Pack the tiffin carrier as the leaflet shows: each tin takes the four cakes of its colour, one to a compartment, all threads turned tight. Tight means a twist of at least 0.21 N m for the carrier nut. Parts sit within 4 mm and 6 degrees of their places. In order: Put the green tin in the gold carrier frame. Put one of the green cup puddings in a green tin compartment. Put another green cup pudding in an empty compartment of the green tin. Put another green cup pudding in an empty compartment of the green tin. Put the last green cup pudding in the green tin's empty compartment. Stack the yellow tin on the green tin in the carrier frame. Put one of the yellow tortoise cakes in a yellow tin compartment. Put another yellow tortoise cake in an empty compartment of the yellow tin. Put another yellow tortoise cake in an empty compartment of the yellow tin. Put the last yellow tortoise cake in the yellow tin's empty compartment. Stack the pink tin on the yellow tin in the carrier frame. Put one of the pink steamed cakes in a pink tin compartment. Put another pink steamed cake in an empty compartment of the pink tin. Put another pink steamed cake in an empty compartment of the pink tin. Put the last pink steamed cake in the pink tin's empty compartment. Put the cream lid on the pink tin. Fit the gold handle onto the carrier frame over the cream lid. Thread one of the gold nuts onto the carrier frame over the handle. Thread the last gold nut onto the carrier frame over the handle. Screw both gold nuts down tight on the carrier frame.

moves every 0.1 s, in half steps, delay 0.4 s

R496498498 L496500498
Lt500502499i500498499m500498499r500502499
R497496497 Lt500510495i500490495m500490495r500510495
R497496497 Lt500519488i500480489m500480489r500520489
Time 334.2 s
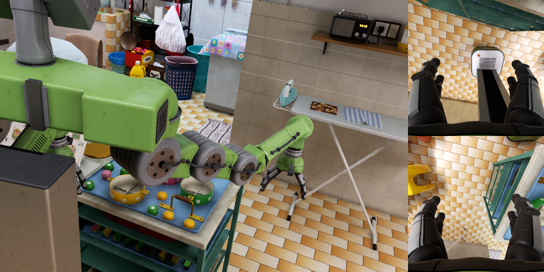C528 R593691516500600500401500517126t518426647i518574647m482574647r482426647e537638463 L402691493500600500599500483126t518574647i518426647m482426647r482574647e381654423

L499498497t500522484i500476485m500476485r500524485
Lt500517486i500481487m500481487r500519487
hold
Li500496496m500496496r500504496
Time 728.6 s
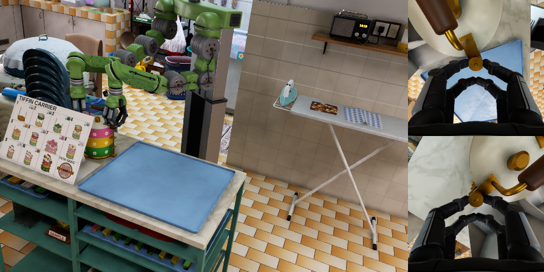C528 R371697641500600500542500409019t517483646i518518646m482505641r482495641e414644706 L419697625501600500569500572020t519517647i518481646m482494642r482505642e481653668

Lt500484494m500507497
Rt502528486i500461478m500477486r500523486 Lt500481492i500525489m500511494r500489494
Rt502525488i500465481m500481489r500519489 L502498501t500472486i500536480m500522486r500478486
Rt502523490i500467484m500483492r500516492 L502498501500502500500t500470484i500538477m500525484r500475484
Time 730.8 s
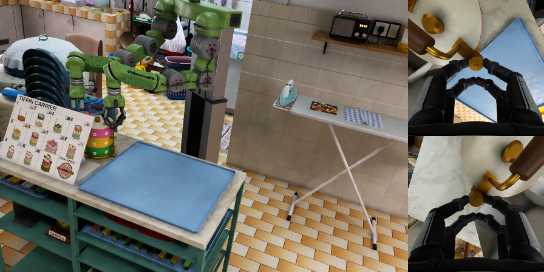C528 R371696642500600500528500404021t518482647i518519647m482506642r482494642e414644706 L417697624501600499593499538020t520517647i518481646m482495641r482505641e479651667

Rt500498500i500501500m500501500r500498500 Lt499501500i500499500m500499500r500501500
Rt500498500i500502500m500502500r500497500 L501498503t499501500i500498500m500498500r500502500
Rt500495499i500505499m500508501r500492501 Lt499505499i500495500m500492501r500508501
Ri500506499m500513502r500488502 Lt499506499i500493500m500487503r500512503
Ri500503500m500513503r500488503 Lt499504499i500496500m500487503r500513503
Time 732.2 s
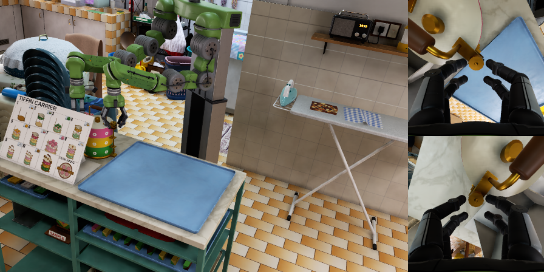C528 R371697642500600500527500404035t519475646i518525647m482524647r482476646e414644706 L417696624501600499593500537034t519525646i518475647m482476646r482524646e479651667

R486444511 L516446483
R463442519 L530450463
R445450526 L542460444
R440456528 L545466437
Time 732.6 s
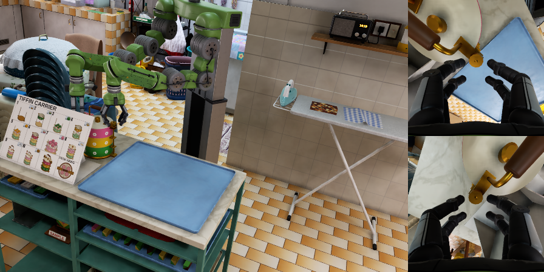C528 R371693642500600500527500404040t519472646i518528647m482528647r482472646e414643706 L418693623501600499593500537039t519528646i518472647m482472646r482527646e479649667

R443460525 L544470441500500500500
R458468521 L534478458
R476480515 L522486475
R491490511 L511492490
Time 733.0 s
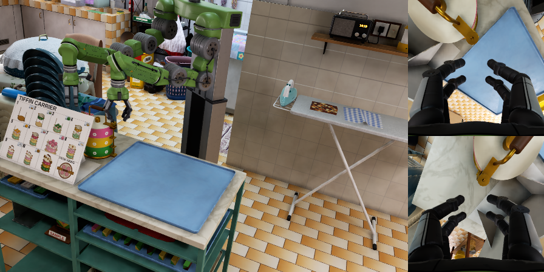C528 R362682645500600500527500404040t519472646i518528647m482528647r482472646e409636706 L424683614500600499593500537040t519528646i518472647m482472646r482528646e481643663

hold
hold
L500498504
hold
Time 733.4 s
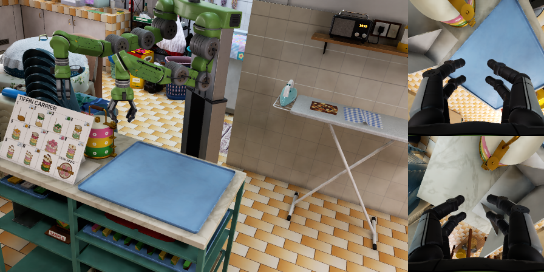C528 R353677648500600500527500404040t519472646i518528647m482528647r482472646e403626707 L430679605500600500593500537040t519528646i518472647m482472646r482528646e483639659

hold
hold
hold
hold
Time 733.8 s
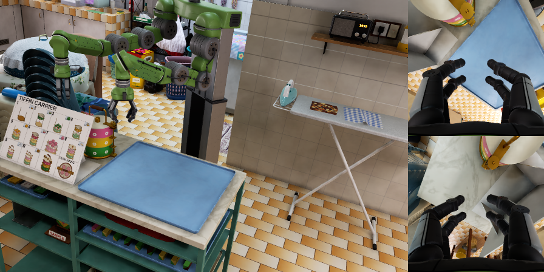C528 R353676648500600500527500404040t519472646i518528647m482528647r482472646e403625707 L430679605500600499593500537040t519528646i518472647m482472646r482528646e483639658

hold
hold
hold
hold
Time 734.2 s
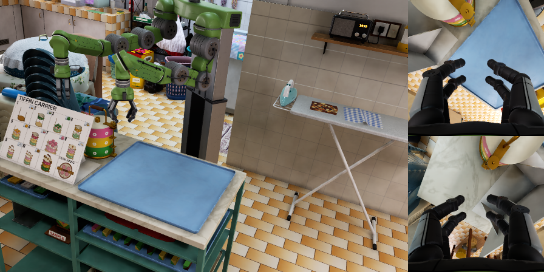C528 R353676648500600500527500404040t519472646i518528647m482528647r482472646e403625707 L430679605500600499593500537040t519528646i518472647m482472646r482528646e483639658

hold
hold
hold
hold
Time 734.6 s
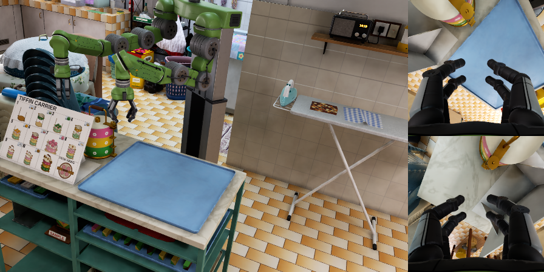C528 R353676648500600500527500404040t519472646i518528647m482528647r482472646e403625707 L430679605500600499593500537040t519528646i518472647m482472646r482528646e483639658

done
